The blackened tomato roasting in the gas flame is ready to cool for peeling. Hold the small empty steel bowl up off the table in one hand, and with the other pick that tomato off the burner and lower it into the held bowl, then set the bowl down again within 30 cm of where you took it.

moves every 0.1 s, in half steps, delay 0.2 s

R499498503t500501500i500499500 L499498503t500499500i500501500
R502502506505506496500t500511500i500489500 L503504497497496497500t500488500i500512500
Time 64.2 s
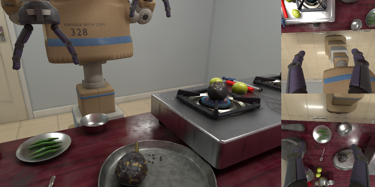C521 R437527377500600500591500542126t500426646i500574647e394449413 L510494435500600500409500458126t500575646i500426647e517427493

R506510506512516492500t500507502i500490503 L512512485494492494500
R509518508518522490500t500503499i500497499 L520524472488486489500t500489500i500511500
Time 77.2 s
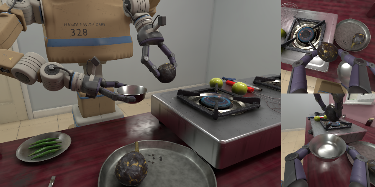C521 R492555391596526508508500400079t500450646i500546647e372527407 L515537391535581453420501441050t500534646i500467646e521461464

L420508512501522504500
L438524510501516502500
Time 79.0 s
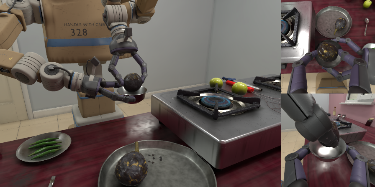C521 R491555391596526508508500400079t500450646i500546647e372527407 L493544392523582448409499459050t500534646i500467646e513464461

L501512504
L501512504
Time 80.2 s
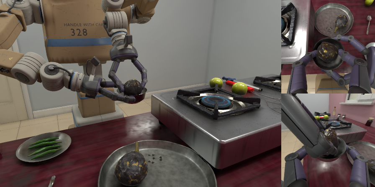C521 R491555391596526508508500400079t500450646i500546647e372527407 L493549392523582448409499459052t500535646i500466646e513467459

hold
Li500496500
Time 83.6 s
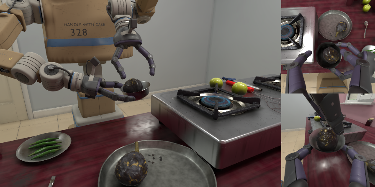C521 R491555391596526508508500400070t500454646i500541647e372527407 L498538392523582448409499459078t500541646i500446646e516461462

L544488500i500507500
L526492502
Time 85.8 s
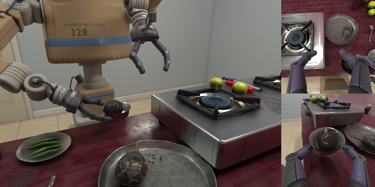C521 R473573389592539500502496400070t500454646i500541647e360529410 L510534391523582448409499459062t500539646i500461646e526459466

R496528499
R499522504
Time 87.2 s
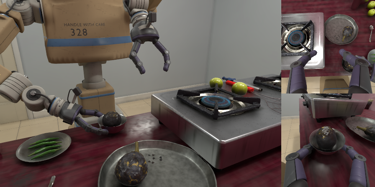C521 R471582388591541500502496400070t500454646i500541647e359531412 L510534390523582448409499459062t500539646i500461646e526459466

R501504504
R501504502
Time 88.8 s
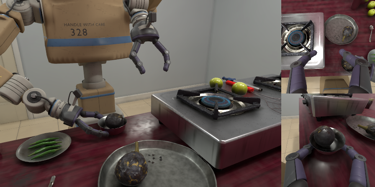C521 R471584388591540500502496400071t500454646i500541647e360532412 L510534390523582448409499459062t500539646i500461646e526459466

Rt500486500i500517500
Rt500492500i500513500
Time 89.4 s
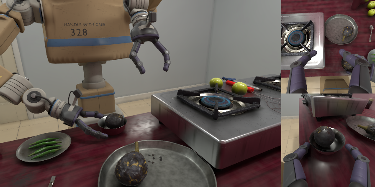C521 R471584388591540500502496400099t500441646i500557647e360532412 L510534391523582448409499459062t500539646i500461646e526459466

R486490503
R475482502
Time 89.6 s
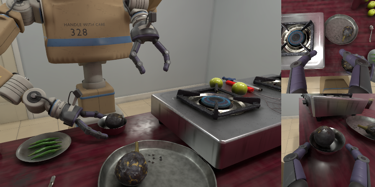C521 R471584388591540500502496400099t500442646i500558647e360532412 L510534391523582448409499459062t500539646i500461646e526459466

R463474504
R457464504
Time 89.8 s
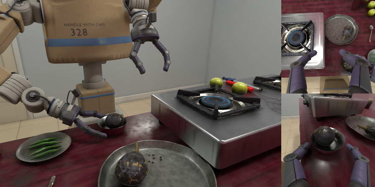C521 R469583388591540500502496400099t500442646i500558647e358532412 L510534390523582448409499459062t500539646i500461646e526459466

R454452503
R456442502
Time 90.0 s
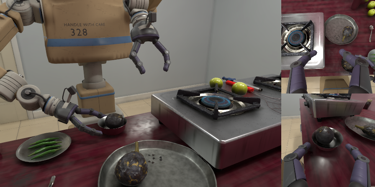C521 R465580388591541499501495400099t500442646i500558647e354530413 L510534390523582448409499459062t500539646i500461646e526459466

R463442502
R473452503
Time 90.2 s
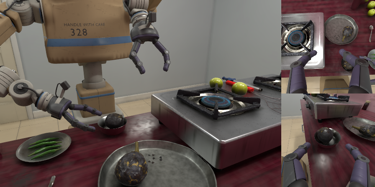C521 R460576388591541499501496400099t500442646i500558647e349527413 L510534391523582448409499459062t500539646i500461646e526459466

R482466502
R490480501
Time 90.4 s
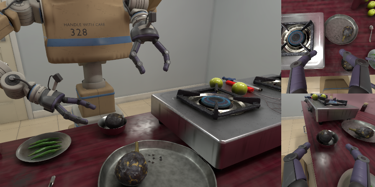C521 R456570388591541499501496400099t500442646i500558647e344524413 L510534391523582448409499459062t500539646i500461646e526459466

hold
hold
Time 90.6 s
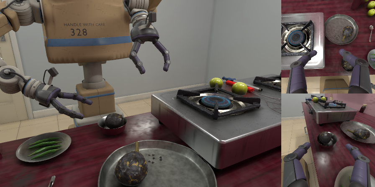C521 R454566388591541499501496400099t500442646i500558647e341522413 L510534391523582448409499459062t500539646i500461646e526459466

hold
hold
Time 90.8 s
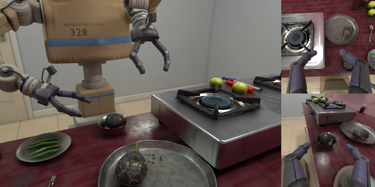C521 R453565388591540500501496400099t500442646i500558647e340521413 L510534390523582448409499459062t500539646i500461646e526459466

hold
hold
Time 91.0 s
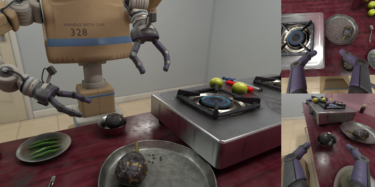C521 R453565388591540500502496400099t500442646i500558647e340521413 L510535390523582448409499459062t500539646i500461646e526459466

hold
hold
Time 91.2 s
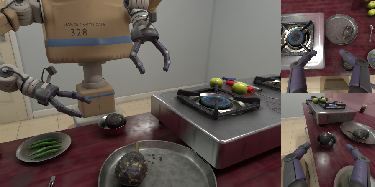C521 R453565388591540500502496400099t500442646i500558647e340521413 L510534390523582448409499459062t500539646i500461646e526459466

hold
hold
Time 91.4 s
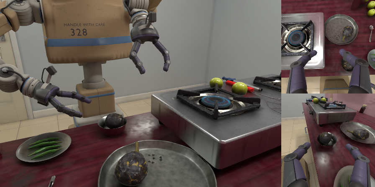C521 R453565388591540500502496400099t500442646i500558647e340521413 L510534390523582448409499459062t500539646i500461646e526459466

hold
hold
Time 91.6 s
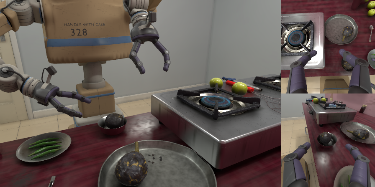C521 R453565388591540500502496400099t500442646i500558647e340521413 L510534390523582448409499459062t500539646i500461646e526459466

hold
hold
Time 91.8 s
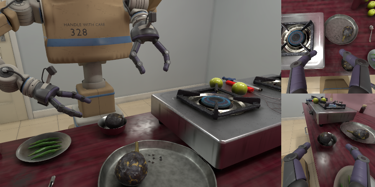C521 R453565388591540500502496400099t500442646i500558647e340521413 L510534390523582448409499459062t500539646i500461646e526459466

hold
hold
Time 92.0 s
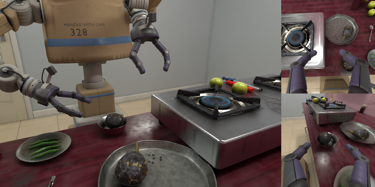C521 R453565388591540500502496400099t500442646i500558647e340521413 L510534390523582448409499459062t500539646i500461646e526459466

done
